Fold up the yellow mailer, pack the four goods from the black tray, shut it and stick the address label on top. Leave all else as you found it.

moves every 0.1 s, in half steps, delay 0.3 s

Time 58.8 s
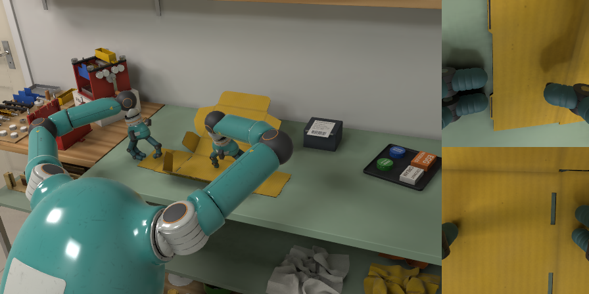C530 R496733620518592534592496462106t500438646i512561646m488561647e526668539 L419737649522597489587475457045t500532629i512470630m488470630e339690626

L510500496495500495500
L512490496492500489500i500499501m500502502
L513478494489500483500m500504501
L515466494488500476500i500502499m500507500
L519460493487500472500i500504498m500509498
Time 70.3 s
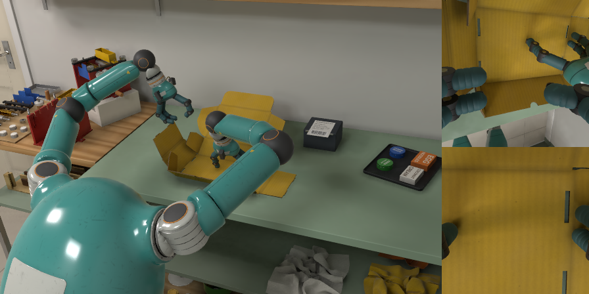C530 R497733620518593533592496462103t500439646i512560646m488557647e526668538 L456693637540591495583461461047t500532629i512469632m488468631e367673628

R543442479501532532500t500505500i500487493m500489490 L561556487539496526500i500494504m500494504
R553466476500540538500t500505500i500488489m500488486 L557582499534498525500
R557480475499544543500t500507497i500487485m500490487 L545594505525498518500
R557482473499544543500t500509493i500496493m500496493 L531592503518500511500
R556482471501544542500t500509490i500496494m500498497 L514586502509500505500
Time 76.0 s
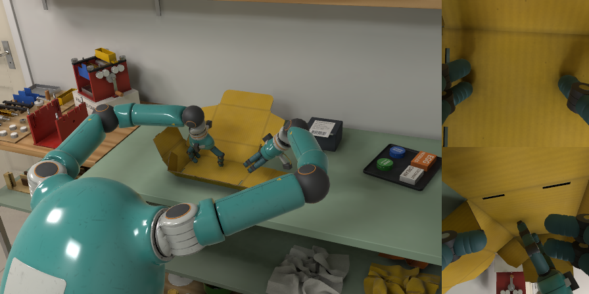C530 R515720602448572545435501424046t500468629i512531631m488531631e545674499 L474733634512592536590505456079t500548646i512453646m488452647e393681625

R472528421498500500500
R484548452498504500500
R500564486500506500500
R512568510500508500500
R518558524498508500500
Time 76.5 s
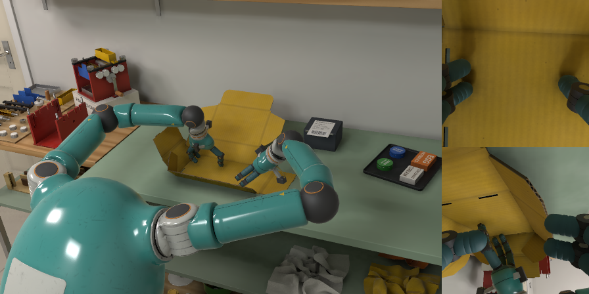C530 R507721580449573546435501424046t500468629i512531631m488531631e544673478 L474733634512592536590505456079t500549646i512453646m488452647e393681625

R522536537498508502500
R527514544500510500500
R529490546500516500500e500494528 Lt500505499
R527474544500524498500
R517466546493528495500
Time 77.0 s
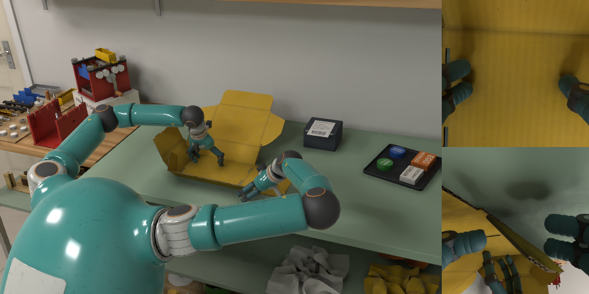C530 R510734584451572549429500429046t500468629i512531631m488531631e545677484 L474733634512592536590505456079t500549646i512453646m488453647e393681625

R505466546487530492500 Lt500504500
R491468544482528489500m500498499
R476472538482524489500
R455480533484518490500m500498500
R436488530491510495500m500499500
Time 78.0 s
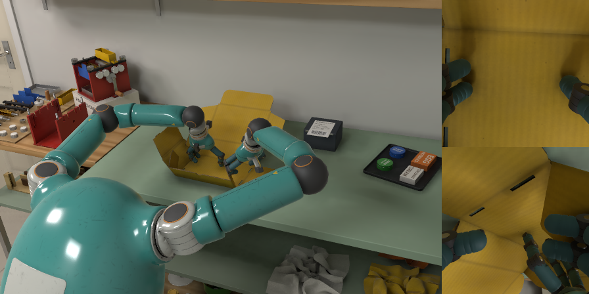C530 R501723603477584549410501456045t500468629i512531631m488530630e542667505 L474733634512592536590505457080t500550645i512453646m488452646e394681625

R587512486520478513500 Lt500502501
R573508491516472510500
R550502496511468506500
R529496504507464505500
R519494505503462504500
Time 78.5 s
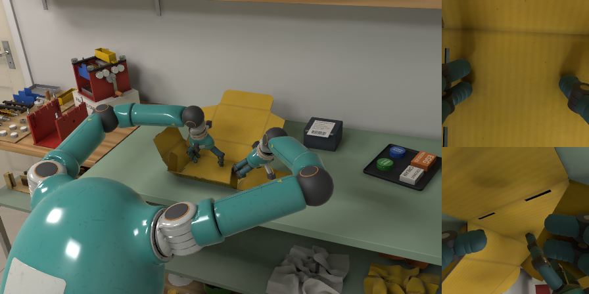C530 R515726600463575555417500445046t500468629i512531631m488530630e545674494 L474733634512592536590505456080t500549646i512453646m488452646e393681625

R517492503502462502500
R517492503502462502500
R515494504500464500500
R513496506500468500500
R509498505500482502500
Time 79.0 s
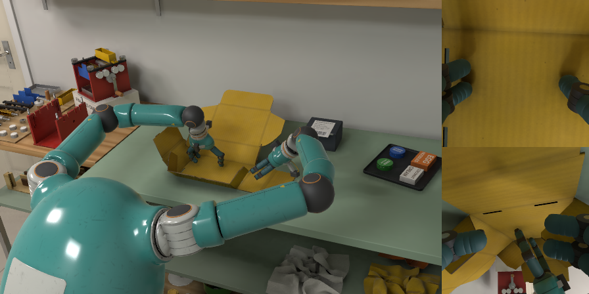C530 R521724600444571543440500420046t500468629i512531631m488530630e545680502 L474733634512592536590505456080t500549646i512453646m488452646e394681625

R504502501500494500500 Lt500502500
Lm500502502
R500502502500500500500
R501502504t500499500m500501501
Rt500491505i500509505m500510506
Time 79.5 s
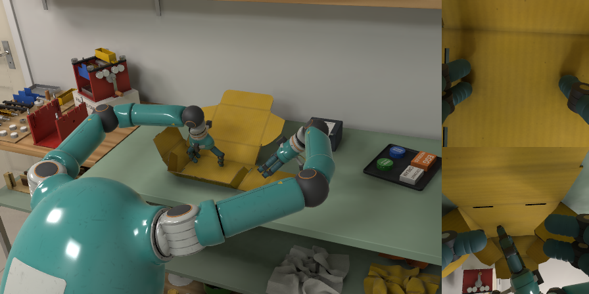C530 R523723600437571531456500410046t500468629i512531631m488530630e544681509 L474733634512592536590505456079t500549646i512453646m488452646e394681625

Rt500469509i500533511m500533511
Rt500448504i500557504m500557504
Rt500443493i500560493m500560493
Rt500459489i500540489m500540489 Lm500503501
Rt500478490i500519491m500519491
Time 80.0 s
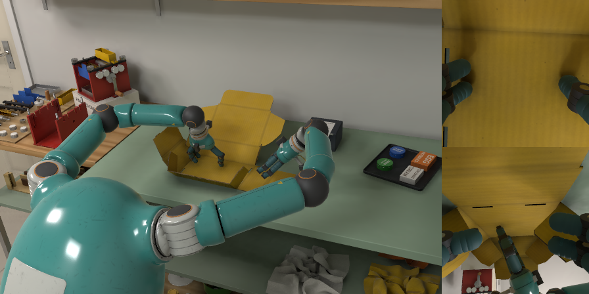C530 R523723600436570532456500410081t500451637i512549640m488549640e544681509 L474733634512592536590505456079t500549646i512453646m488452647e394681625

Rt500490494i500508495m500508495
Rm500504497 Lt500501499
R500506502500502500500t500498498
R486522504498506502500 Lm500503501
R471540507499512504500 Lt500501500m500503501
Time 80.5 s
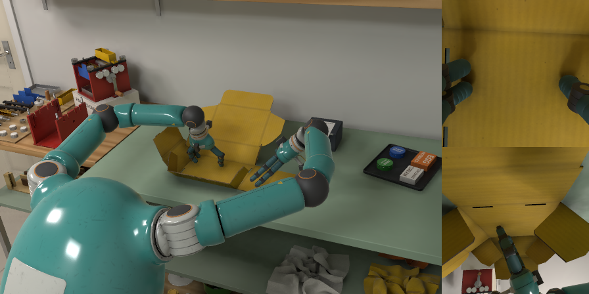C530 R523723600436570532456500410126t500399627i512601629m488602629e544681509 L474733634512592536590505456080t500549646i512453646m488452647e394681625

R453556513499520506500e503508481
R445558521499524508500 Lt500501501
R448540532499522506500
R460520545498516502500 Lt500500501
R480508556498500500500
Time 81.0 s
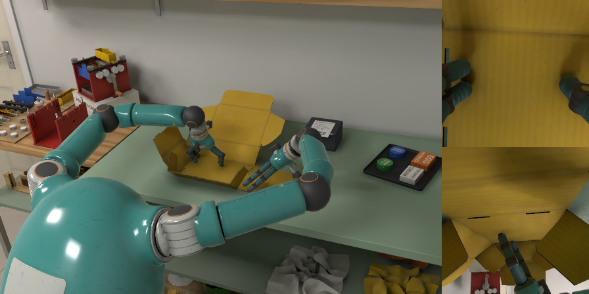C530 R515732602438569538446498416126t500398626i512603629m488602628e545683506 L474733634512592536590506457080t500549645i512453646m488452646e394681625

R495504559498484502500m500499501 Lm500504501
R489504548498474502500 Lt500501501
R481504533498474500500m500497503 Lm500505501
R483504521500484498500m500496504
Rm500494505
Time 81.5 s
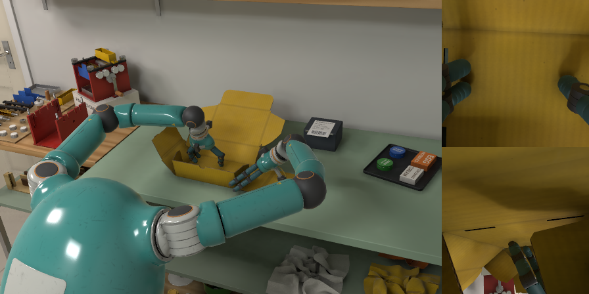C530 R509736613435567537447495415126t500398626i512603629m488605626e541688520 L474733634512592536590505456079t500548645i512453646m488451646e394681625

Rm500492506 Lm500506501
Rm500491507
R495500509t500504504i500495503m500494505 Lt500502500
R492494503505506503500t500505505i500494504m500498502 Lm500507501
R490486498510506511500
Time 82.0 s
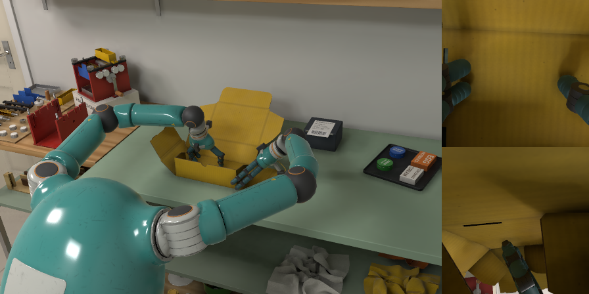C530 R507736615431567528458495410126t500398625i512603629m488605626e539689525 L474733634513592536590505456079t500548646i512453646m488451646e393681625

R489480494511506519500t500500499i500495502m500499501 Lm500507501
R489476496512504522500i500495502
R493476497509502521500i500495502
R496478499509502519500t500507506i500499501m500496504 Lm500507501
R498480500509502517500i500501500m500496503 Lm500508501
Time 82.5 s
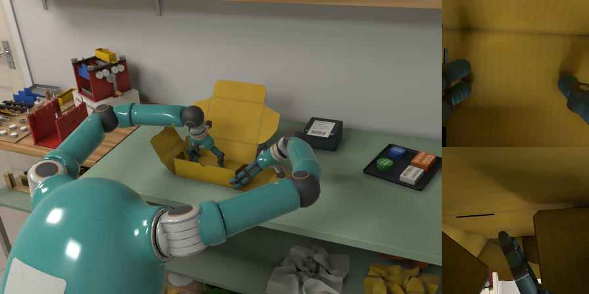C530 R505733613426558534456497410126t500400628i512595633m488604627e542692519 L474733635512592536590505456079t500548645i512453646m488451646e393681625

R498484502506500513500
R499486504504500510500i500499501
R499490504503500506500m500497502
Rt500503502i500498501m500497502
Ri500498501m500497502
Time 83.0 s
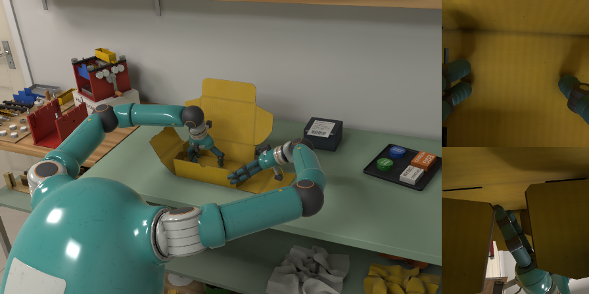C530 R504728613419544539455497411126t500404631i512593634m488602629e543695516 L474733635512592536590505456079t500549645i512453646m488452646e393681625

R498498502t500503502i500497501
R500500500i500498502
Rt500503503i500497502 Lm500509501
hold
Rt500504503i500496502m500498501
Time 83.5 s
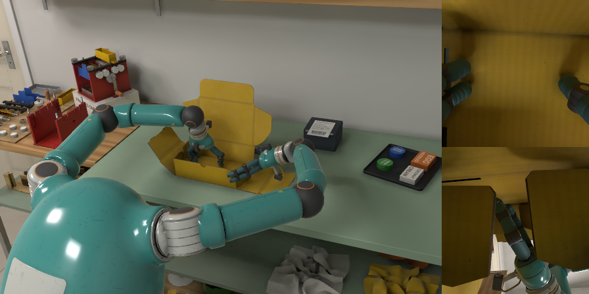C530 R504727612418542539455497411126t500406632i512591635m488599631e543695516 L474733635512592536590505456079t500549645i512453646m488452646e393681625

Ri500496502m500497502
Rt500505503i500495502
Lm500510502
Ri500495503
Rt500504503
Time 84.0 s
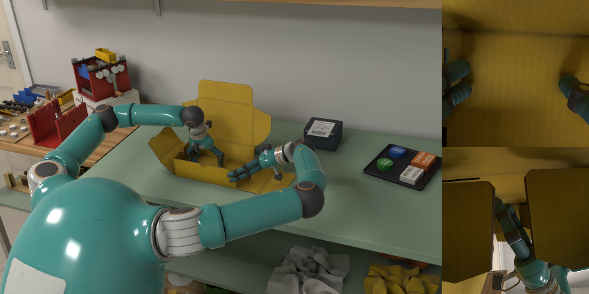C530 R504727612418542540455497411126t500407633i512589636m488597632e543695516 L474733635512592536590505456079t500549645i512453646m488452646e393681625

Rt500505503i500494503m500498501
Ri500493504m500497502
Rt500505503i500492504 Lm500510501
Rt500505503i500492504
Rt500506504m500497502
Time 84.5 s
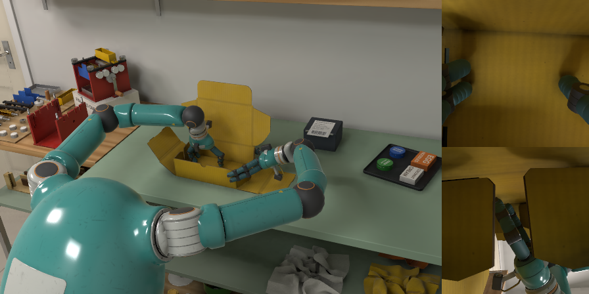C530 R504727612418542540455497411126t500408634i512588637m488596632e543695516 L474733635512592536590506456079t500549645i512453646m488452647e394681625

Ri500491505
Rt500506504i500491505m500497502
Rt500506503i500489505m500497502
Rt500504502i500490505m500498501 Lm500510500
Rt500501501i500495503m500496503
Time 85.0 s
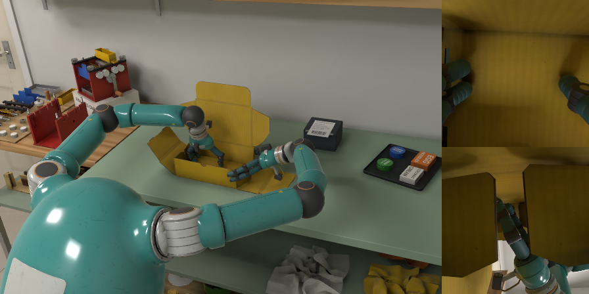C530 R504727612418542540455497411126t500411636i512586638m488594634e543695516 L474733635512592536590506456079t500549645i512453646m488452647e394681625

Rt500499500i500497502m500498501
Rt500498500i500499501
Rt500499500i500501500m500500499
Rt500499500m500501500 Lt500500501m500511501
Ri500502499m500501500
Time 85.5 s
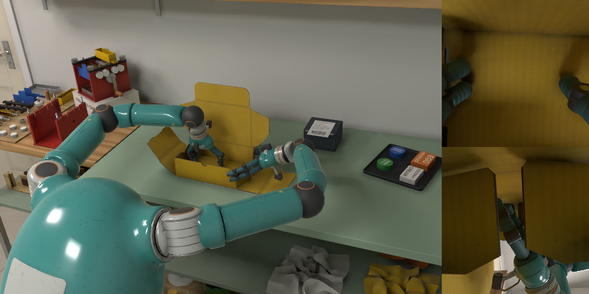C530 R504727612418542539455497411126t500411636i512585639m488591636e543695516 L474733635512592536590505456080t500549645i512453646m488452646e393681625

Rm500501500
Rt500501500i500501499 L500518498t500494497i500507495m500511496
Rt500501500 L497498494t500489491i500512488m500513489
L496470490t500488489i500514485m500513487
Rm500499500 L492430489500500498500t500489488i500505493m500508488
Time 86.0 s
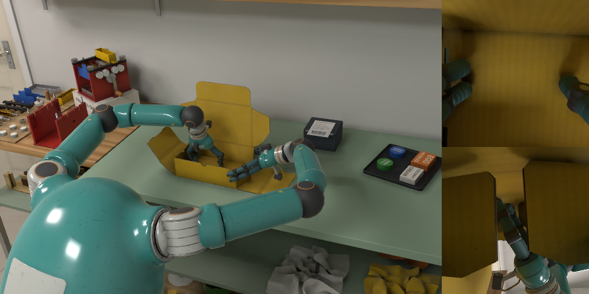C530 R504727612418542540455497411126t500408635i512588637m488594634e543695516 L474733635513592536590505456079t500549646i512453646m488452646e393681625

Rt500501501i500499501m500497502 L484408488495500495500t500497495i500504494m500503493
Rt500503502i500498502m500495503 L469398495486500486500m500502496
Rt500502501i500498501 L452400505478502477500m500501499
Rt500502501i500498501m500497502 L434406516471502472500t500499498
Rt500501501m500499501 L419422527469502470500t500497497
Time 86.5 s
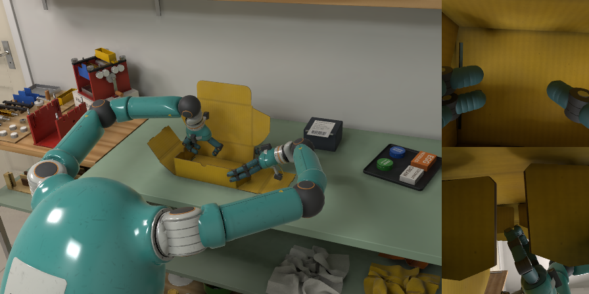C530 R504727613418542539455497411126t500408634i512589637m488594634e543695516 L472718632515593533590501456050t500535633i512467633m488468631e388673625

L407450541473504472500t500493499i500505499m500505499
Rm500500501 L399476554478504477500t500500501i500501500m500500499e368520498
Rt500501501m500499500 L394494559481502481500t500500498i500499500m500499500e379518489
Ri500499500m500499500 L398506560481502481500t500501498e388522481
Ri500501500m500499500 L408530557481504481500
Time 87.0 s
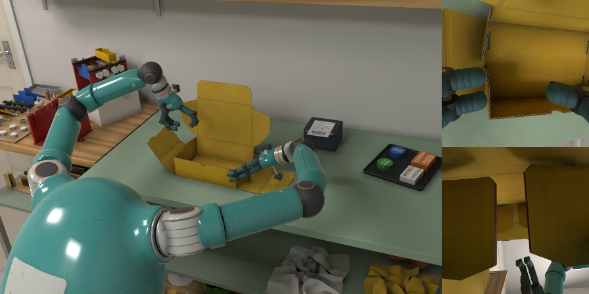C530 R504727613418542539455497411126t500408634i512588637m488593634e543695516 L452698638540591509585468458044t500532631i512470630m488471630e356674628

L423546548483504482500
L447548535488502488500
L469536521493502491500
Ri500499500 L487520510
hold
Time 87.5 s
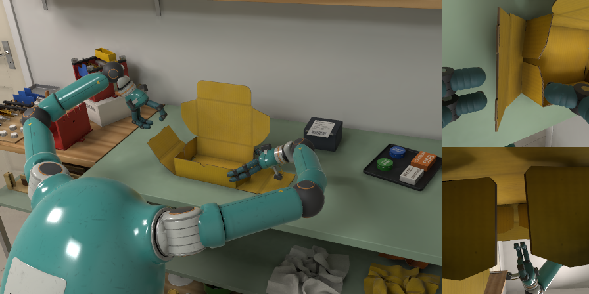C530 R504727613418542539455497411126t500408634i512590637m488593634e543695516 L427704653555583494576447463046t500532630i512469630m488469631e332680622

hold
hold
hold
hold
L500500498
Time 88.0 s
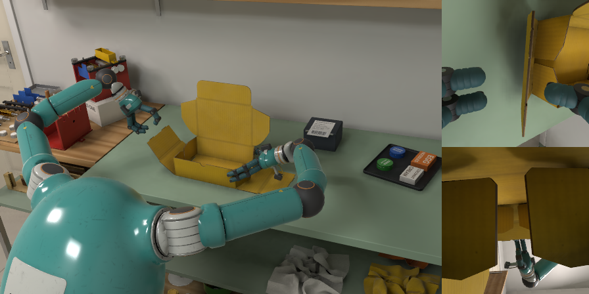C530 R504727613418542539455497411126t500408634i512589637m488593634e543695516 L425707654557581492574444464047t500532630i512469630m488469631e331681622

L499500496
hold
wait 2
L485514506505498503500
L470532515509496507500
L470556515511496506500
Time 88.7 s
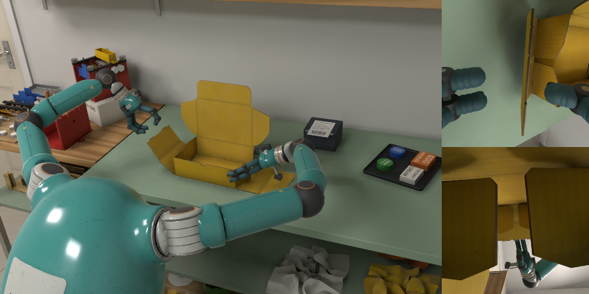C530 R504727613418542539455497411126t500408634i512589637m488594634e543695516 L425707654557581492574444464047t500532630i512469630m488469631e330681622

L481572509511496506500
L507564495
L532538483500498498500
L547500476497500494500
L553472474497500492500
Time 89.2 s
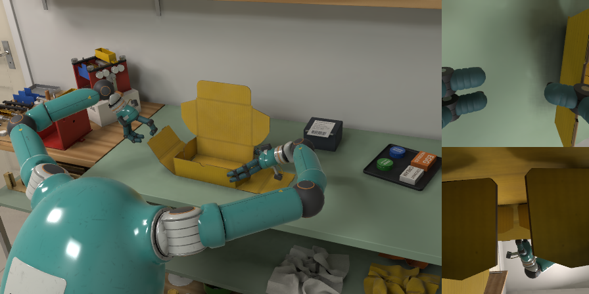C530 R504727613418542539455497411126t500408634i512589637m488594634e543695516 L420721656553585500578451462047t500532630i512469630m488469631e325683619

L556460471497500492500e530492513
L556462471497500492500
L558472471
L560484470
L562494468
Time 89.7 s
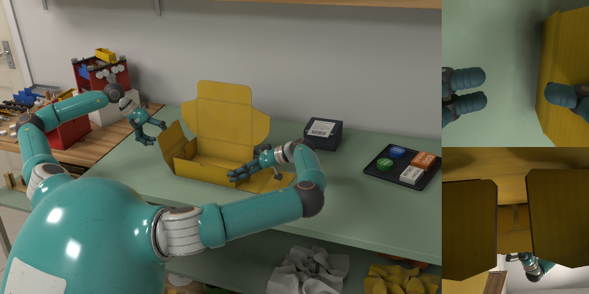C530 R504727613418542539455497411126t500408634i512589636m488594634e543695516 L434716649558581498575445463046t500532630i512469630m488469631e332684623

L562498468500500502500
L555504473503500506500t500500499
L547512476504500510500
L532520483508500515500
L519528491512500522500
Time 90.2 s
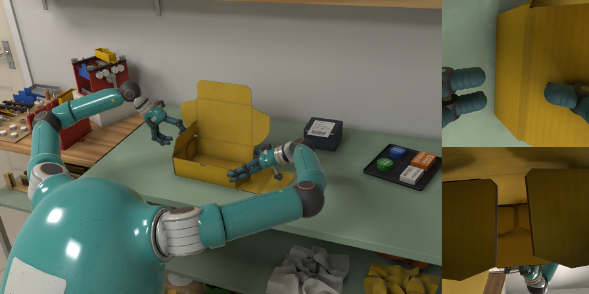C530 R504727613418542539455497411126t500408634i512589636m488594634e543695516 L450714641557582498576446463046t500532630i512469630m488469631e346684628

L511530494514500528500
L510530496517500532500t500500501
L515526494519500531500
L523526492523498529500
L523536494525496514500t500500502
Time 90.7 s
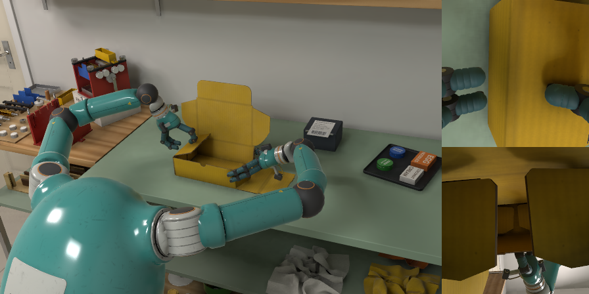C530 R504727613418542539455497411126t500408634i512589636m488594634e543695516 L456720638539592508585467458047t500533628i512469630m488469631e360682630

L518546499524494500500t500501502
L507546505520494485500t500501502
L503538506515496477500e466522503
L499524504508498485500e474512502
Re499494504 Lm500502500e488502502
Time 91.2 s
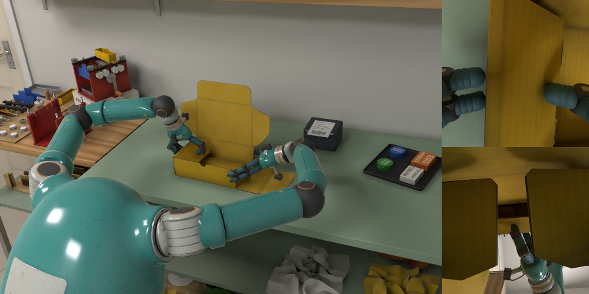C530 R504727613418542539455497411126t500408634i512589636m488594634e543695516 L460729638532591528588482457047t500533630i512469630m488468631e368683630

Lt500499500
hold
L500506500500500500500
L500500500t500498499
L498502502502500502500m500503500
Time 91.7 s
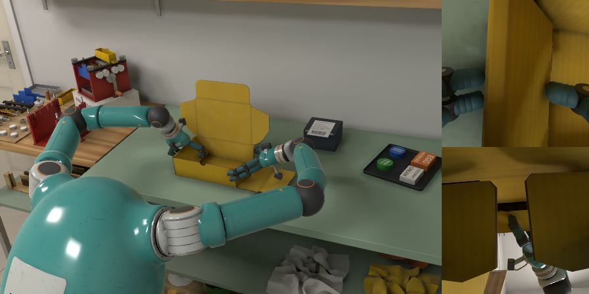C530 R504727613418542539455497411126t500408634i512589637m488594634e543694516 L460732638538587531587478457048t500533631i512468630m488468631e365685630

L498504502507500505500
L498504502509498505500
L497504505511498504500
L495506507513498504500
L495506507513498504500
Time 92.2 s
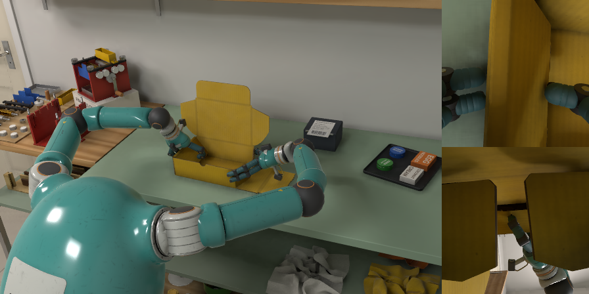C530 R504727613418542539455497411126t500408634i512589637m488594634e543694516 L460732639536587535588482456047t500533630i512468630m488469631e366684630

L498504502509500503500m500501499
Rm500501500 Lm500500499
Lt500499501m500499500
hold
Lt500500503m500499500
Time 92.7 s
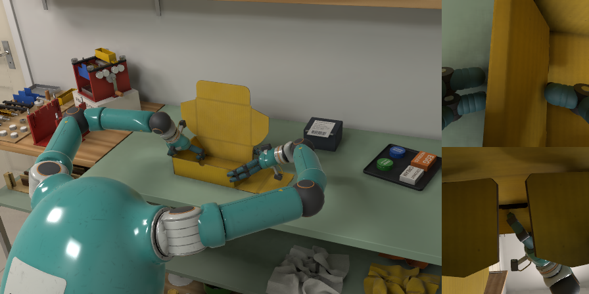C530 R504727613418542539455497411126t500408635i512589637m488595633e543694516 L459733640533584542589488455046t500532630i512468630m488470630e367684630

Rm500499500 Lt500486503m500499500
Lt500482502
Rt500499499i500502498 L498500502
Rm500498501 Lt500491499m500502499
Lt500497499m500504499
Lt500499500m500505499
Ri500501500 Lm500504499
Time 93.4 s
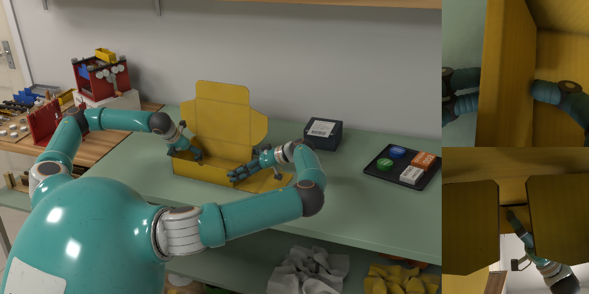C530 R504727613418542539455497411126t500408635i512590636m488594634e543694516 L459733640533584542589488455033t500518634i512468630m488468631e367684630

Lm500503500
hold
hold
L500502500500498502500t500505495i500507500m500499500
L498502500503498504500t500504495i500502500m500501500
L498502502505500503500t500495492i500506498m500507498
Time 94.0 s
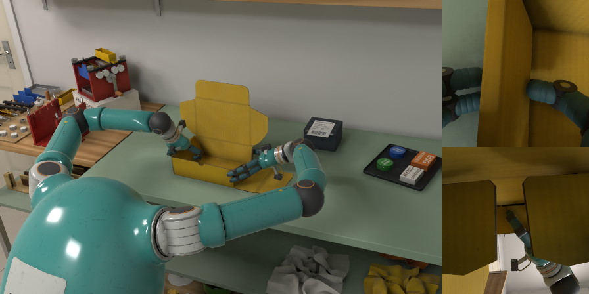C530 R504727613418542539455497411126t500407634i512592635m488592635e543694516 L459733640533584542589488455032t500518634i512468630m488469631e367684630

L498502502505500503500t500485490i500509496m500514495
Lt500480489i500514494m500517493
Lt500486493
Lt500489496i500511496m500513495
Lm500514495
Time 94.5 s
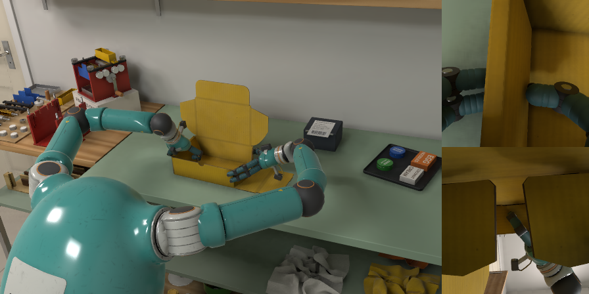C530 R504727613418542539455497411126t500407634i512592635m488592634e543694516 L459733640530584545589491456022t500514626i512475628m488474629e368684630

Rm500499501 L500500500502500500500i500512495
L498502502504500501500t500488495i500513495m500516494
L496502503507500503500i500514494m500516493
L495502505509500505500
L495502505511498506500
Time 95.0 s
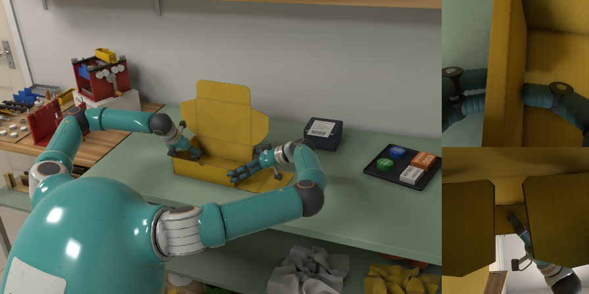C530 R504727613418542539455497411126t500407634i512592635m488592635e543694516 L459733641531583546589491455021t500513627i512476629m488475630e368684630

L495502505511498506500
L495504505511500506500
L497502505507500507500t500488496i500514492m500515492
hold
L500502500i500514492m500515492
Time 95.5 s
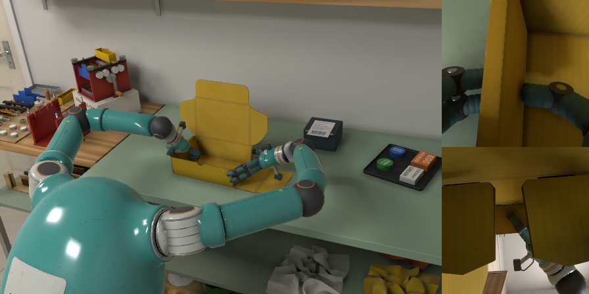C530 R504727613418542539455497411126t500407634i512592635m488592635e543694516 L457733642528580553589498455019t500512627i512477630m488477630e369684630

hold
Lt500490498i500515492m500516492
hold
hold
Lt500489496i500514492m500514492
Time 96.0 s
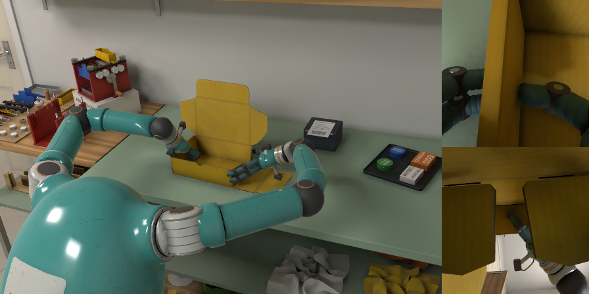C530 R504727613418542539455497411126t500407634i512592635m488592635e543694516 L457733642527580553590500455015t500510627i512478629m488478629e369684630

Rm500499500 Lt500489496m500513493
Lm500513493
Rm500498501 Lt500490496i500512493
Rt500502501m500498501 Lm500514493
Lt500489495i500513493
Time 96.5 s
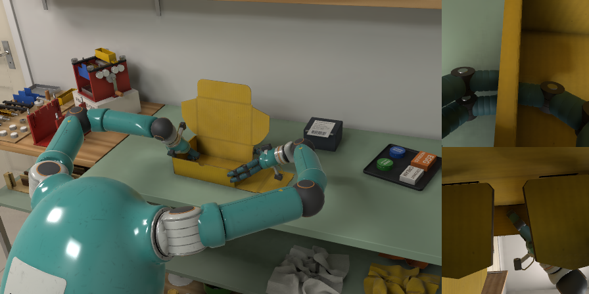C530 R504727613418542540455497411126t500406633i512592635m488593634e543694516 L457734642526580553589500455005t500506628i512484627m488484627e369684630

Rt500503502 Lm500514492
Rm500498501
hold
L500506502504500497500t500493497i500511494m500512493
L500512502505500495500t500494498i500509495m500510494
Rt500503503 L500516500504498497500t500495498i500508496m500509495
